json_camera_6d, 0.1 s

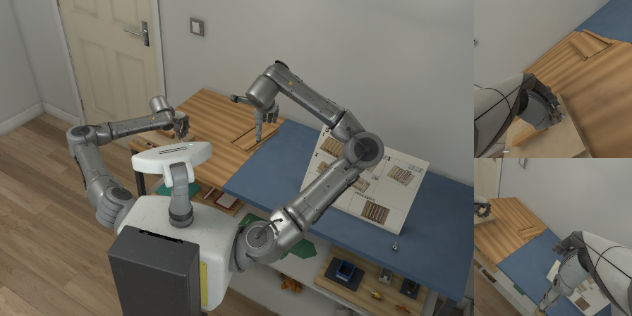R 85 -100 1441, -4 77 64, 34 -59 73, 104, tips 9 -10 133, 25 112 135, 7 113 135, -11 113 131. L -253 -107 1932, -4 76 65, -52 54 -66, 9, tips 16 -37 135, 26 -63 135, 7 -62 135, -11 -44 66. Base. Camera 1258, 4 -76 -65
{"right": {"position": [0.085, -0.100, 1.441], "rotation": [-0.940, -0.247, 0.234, 0.338, -0.594, 0.730], "gripper": 0.104, "thumb": [0.009, -0.010, 0.133], "index": [0.025, 0.112, 0.135], "middle": [0.007, 0.113, 0.135], "ring": [-0.011, 0.113, 0.131]}, "left": {"position": [-0.253, -0.107, 1.932], "rotation": [0.853, 0.363, -0.376, -0.521, 0.539, -0.662], "gripper": 0.009, "thumb": [0.016, -0.037, 0.135], "index": [0.026, -0.063, 0.135], "middle": [0.007, -0.062, 0.135], "ring": [-0.011, -0.044, 0.066]}, "base": [0.000, 0.000, 0.000]}

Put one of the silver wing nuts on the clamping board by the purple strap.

{"right": {"position": [0.085, -0.100, 1.441], "rotation": [-0.940, -0.247, 0.234, 0.338, -0.594, 0.730], "gripper": 0.104, "thumb": [0.009, -0.010, 0.133], "index": [0.025, 0.112, 0.135], "middle": [0.007, 0.113, 0.135], "ring": [-0.011, 0.113, 0.131]}, "left": {"position": [-0.253, -0.106, 1.932], "rotation": [0.853, 0.364, -0.374, -0.521, 0.540, -0.662], "gripper": 0.000, "thumb": [0.016, -0.042, 0.133], "index": [0.025, -0.062, 0.134], "middle": [0.007, -0.059, 0.135], "ring": [-0.011, -0.045, 0.066]}, "base": [0.000, 0.000, 0.000]}
